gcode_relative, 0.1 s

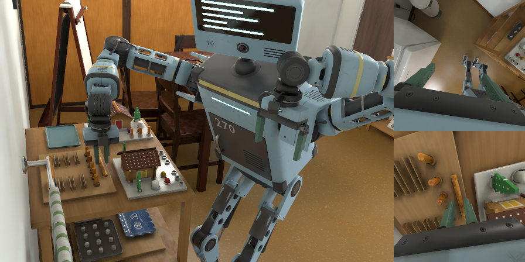R 496 -264 44, 0 0 -100, -93 36 0, 21. L 316 295 289, 0 0 -100, 0 -100 0, 110. Base. Camera 1106 756 740, -65 -62 -43, -72 69 8

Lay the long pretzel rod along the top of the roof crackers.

T1 G91 G1 X-1.0 Y0.4 Z-2.6
